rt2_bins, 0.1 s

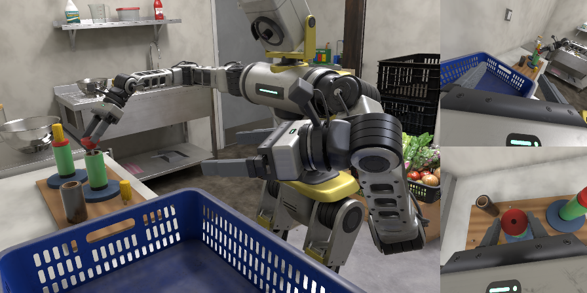R 518 -391 207, 71 14 -69, 20 -98 0, 55. L 440 308 334, 51 -84 -16, -85 -53 5, 110. Base. Camera 709 745 522, -48 -82 -33, -85 52 -6

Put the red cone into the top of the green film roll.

0 128 128 124 128 128 128 141 128 128 128 128 128 128 0 128 128 128
